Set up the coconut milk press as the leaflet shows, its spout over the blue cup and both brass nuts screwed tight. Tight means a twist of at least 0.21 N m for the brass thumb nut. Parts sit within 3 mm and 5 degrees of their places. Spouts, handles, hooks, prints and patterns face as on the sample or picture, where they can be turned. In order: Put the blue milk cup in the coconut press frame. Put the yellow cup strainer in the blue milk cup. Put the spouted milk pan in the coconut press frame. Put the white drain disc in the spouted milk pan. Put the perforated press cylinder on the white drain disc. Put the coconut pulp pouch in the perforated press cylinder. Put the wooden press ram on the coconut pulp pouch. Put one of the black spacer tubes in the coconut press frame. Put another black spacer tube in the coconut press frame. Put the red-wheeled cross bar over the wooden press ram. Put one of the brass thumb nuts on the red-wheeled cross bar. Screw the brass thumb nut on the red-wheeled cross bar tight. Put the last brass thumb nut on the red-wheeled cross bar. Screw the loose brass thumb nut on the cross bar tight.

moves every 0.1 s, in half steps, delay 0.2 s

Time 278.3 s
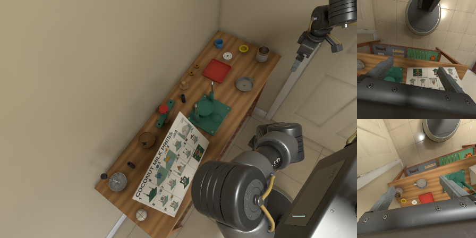C565 R606694398500600500435500424110e659602369 L549701301500600500435500424110e512598260

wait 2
R506500503
R514500508500502503500
R523502513502504504500
R533504517502506507500
R542506523502506507500
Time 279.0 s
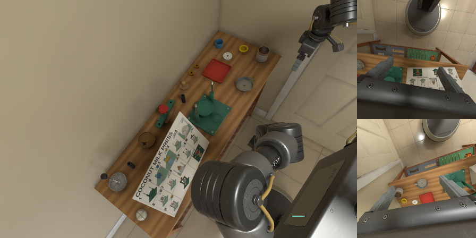C565 R608694399498600500434499425110e662603369 L549701301500600500435500424110e512598260

R549510524502506510500
R555518524500506511500
R559528522499506513500
R559536522499504513500
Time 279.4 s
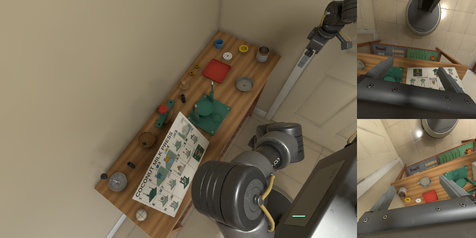C565 R618696404492600501431495428110e673609368 L549701301500600500435500424110e512598260

R557548518499502513500
R553560511498500514500
R544570506495498514500e562584504
R530580500493494513500e556596511
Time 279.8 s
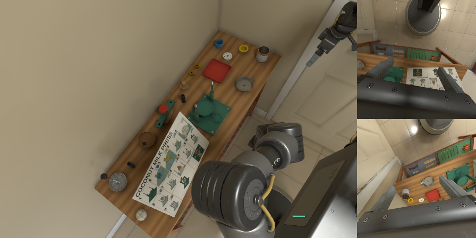C565 R629705407482598500430487429110e688621368 L549701301500600500435500424110e512598260

R514590494493490513500e542604517
R498598487493484513500e530608520
R481602482492480512500e516612526
R461600477492474512500e494612536
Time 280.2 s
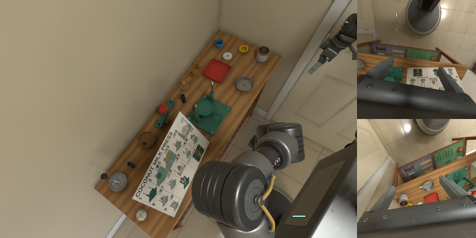C565 R633722406473596494437477426110e697641370 L549701301500600500435500424110e512598260

R444596472493468510500e481608540
R430588470497462509500e462596544
R421578467500458506500e449588545
R417568469502456504500e436578547
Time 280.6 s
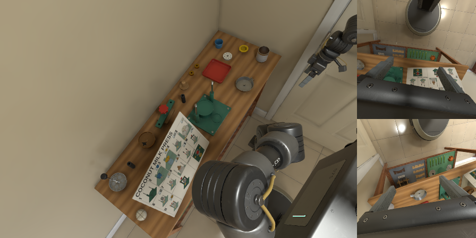C565 R623741402468593483456470416110e693662378 L549701301500600500435500424110e512598260

R414556472504452504500e425562548
R412544477509450503500e412542549
R417532483513450498500e411522545
R425522487515450495500e409508541
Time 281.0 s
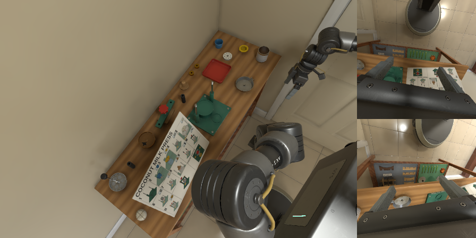C565 R606753396472593476486471405110e679675387 L549701301500600500435500424110e512598261

R430512492518450495500e406498538
R438502499518452495500e409490533
R446498507518456492500e416478525
R454492514520458491500e421472519
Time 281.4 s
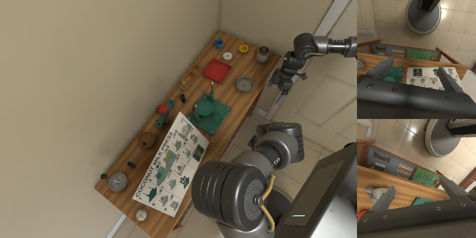C565 R592756394483596479519482403110e661676395 L549701301500600500435500424110e512598260

R461486518522462491500e426468518
R468482519520468491500e437466512
R475482521518472492500e449468507
R481480520515476492500e456466506
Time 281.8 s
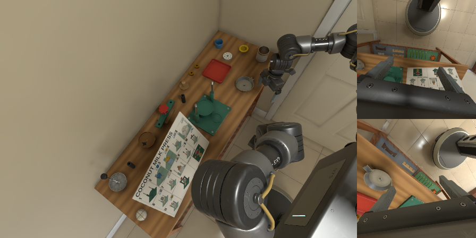C565 R584755398494599489543493410110e646670398 L549702301500600500435500424110e512598260

R485484519514480494500e465474503
R488486516511486494500e470476502
R493490510507490496500
hold
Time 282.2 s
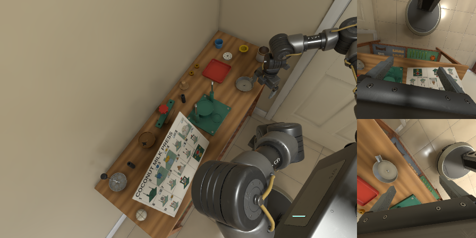C565 R581751402499600498555499417110e638664399 L549701301500600500435500424110e512598260

R499498501503498500500
hold
hold
hold
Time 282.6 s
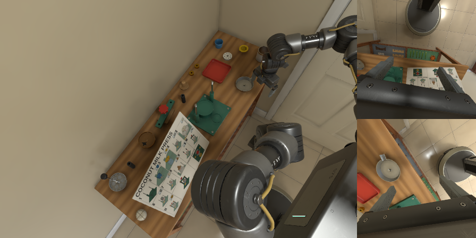C565 R580750402500600500557500418110e637663399 L549701301500600500435500424110e512598260

R503482491499500499500e503484500 L487496488
R506462481e506460497 L474494478500498500500
R509428467e514434494 L456490465500490500500
R513404454e519414488 L450488456500484500500
R515388449e521398481 L456490462500486500500
